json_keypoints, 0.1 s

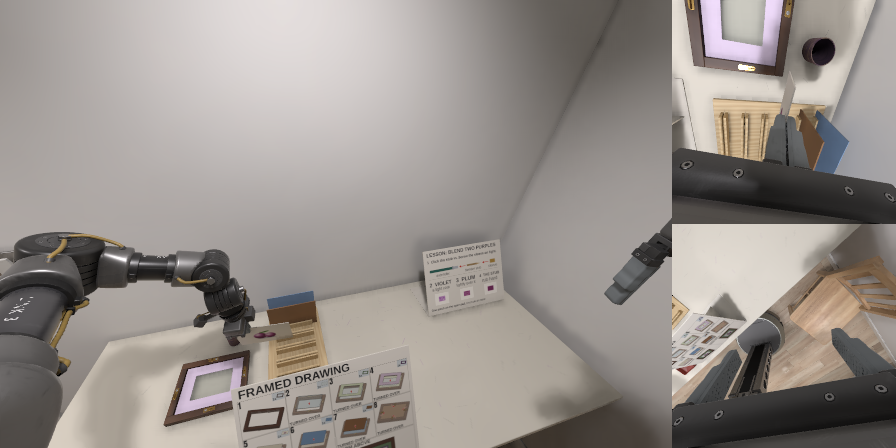R 452 -378 564, 0 0 -100, 0 -100 0, 110. L 475 399 171, 20 6 -98, 90 39 20, 0. Base. Head 14 32. Camera 137 23 822, 82 21 -53, 25 -97 0
{"right": {"points": [452.2, -378.1, 684.0, 452.2, -313.1, 564.0, 452.1, -443.1, 564.0]}, "left": {"points": [451.5, 391.4, 288.2, 484.1, 402.5, 172.8, 465.9, 394.6, 168.7]}, "base": [0.0, 0.0, 0.000], "head": [0.249, 0.560]}

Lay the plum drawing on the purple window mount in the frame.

{"right": {"points": [452.3, -379.3, 683.6, 452.3, -314.3, 563.7, 452.2, -444.3, 563.6]}, "left": {"points": [398.0, 422.4, 278.5, 442.1, 436.6, 167.3, 424.1, 429.8, 161.1]}}
